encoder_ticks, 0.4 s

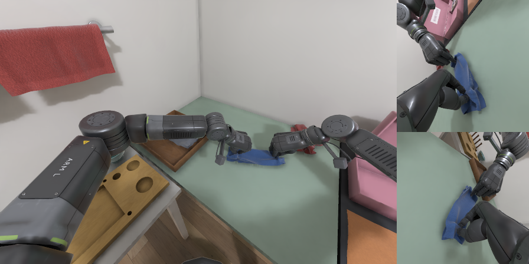R joints 80 50 -67 83 105 -66 -75, 582 -216 807, 30 3 -95, -9 100 0, 0, tips 14 37 125, 17 50 125, 7 45 63, -10 42 57, -22 42 51. L joints 99 19 -98 89 78 -41 -16, 569 -61 808, 37 3 -93, -9 100 0, 0, tips 14 -38 125, 16 -53 126, 7 -45 64, -10 -42 57, -22 -42 51. Torso joints 175. Base. Head 12 32. Camera 172 17 1263, 73 17 -66, 20 -98 -4
2961,2612,1280,2997,3246,1294,1189,0,14,37,125,17,50,125,7,45,63,-10,42,57,-22,42,51,3177,2269,939,3061,2930,1582,1863,0,14,-38,125,16,-53,126,7,-45,64,-10,-42,57,-22,-42,51,175,0,0,2048,2180,2407

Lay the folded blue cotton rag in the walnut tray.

2992,2615,1291,3005,3253,1262,1213,0,18,66,113,22,23,111,7,44,63,-10,44,55,-21,41,52,3215,2272,945,3069,2968,1562,1859,0,18,-65,113,22,-25,112,7,-45,63,-10,-43,55,-22,-42,51,175,0,0,2048,2180,2407
